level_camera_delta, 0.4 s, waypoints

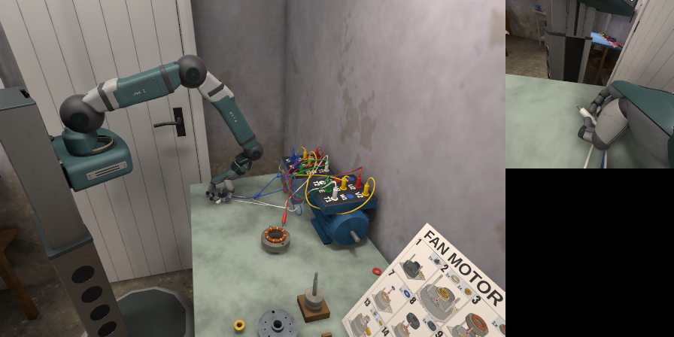R -149 658 920, -11 89 -44, -97 -1 23, 3, tips 18 33 106, 19 59 108, 6 43 70. Base. Camera 657, -2 49 87, 100 3 0

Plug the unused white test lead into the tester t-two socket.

R500501501501499499497t500503498i500496498m500500501 B500500500
